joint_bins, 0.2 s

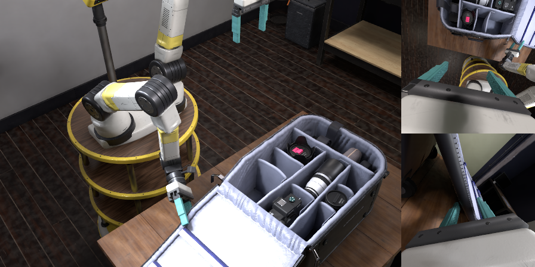R joints -12 56 0 137 35 -87 120, 615 -164 120, 88 -37 -29, 3 -57 82, 50. L joints 4 0 -1 70 -10 109 -9, 432 276 617, 0 0 -100, 0 -100 0, 110. Camera 1351 -655 1333, -59 45 -67, 63 77 -4

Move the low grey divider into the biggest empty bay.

128 128 128 129 128 128 128 116 128 128 128 128 128 128 128 255
